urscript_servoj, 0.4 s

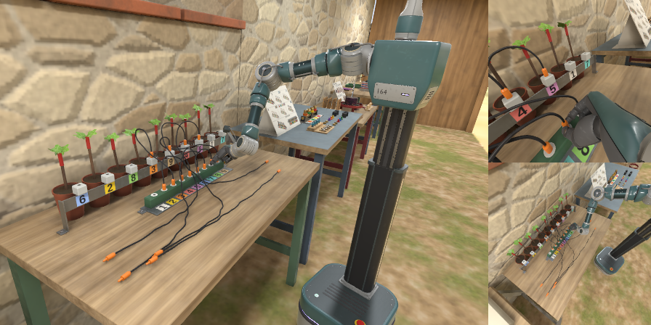R joints 58 66 -112 83 -149 81 29, 393 -590 64, 48 -57 -67, -77 -64 0, 0, tips 15 37 124, 16 57 126, 7 45 63, -10 43 56, -22 41 51. Torso joints 830. Base. Camera 1205 360 558, -68 -63 -37, -70 72 6
servoj([1.0149, 1.1442, -1.9631, 1.4468, -2.5933, 1.4199, 0.5124])
rq_move(255)
set_thumb([0.015, 0.037, 0.124])
set_index([0.016, 0.057, 0.126])
set_middle([0.007, 0.045, 0.063])
set_ring([-0.010, 0.043, 0.056])
set_little([-0.022, 0.041, 0.051])
set_torso([0.830])
set_base([0.000, 0.000, 0.0000])

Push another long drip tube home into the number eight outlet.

servoj([1.0501, 1.1780, -1.9459, 1.4591, -2.5187, 1.3903, 0.3878])
rq_move(251)
set_thumb([0.014, 0.035, 0.124])
set_index([0.016, 0.058, 0.126])
set_little([-0.021, 0.041, 0.052])
set_base([0.000, 0.000, -0.0003])
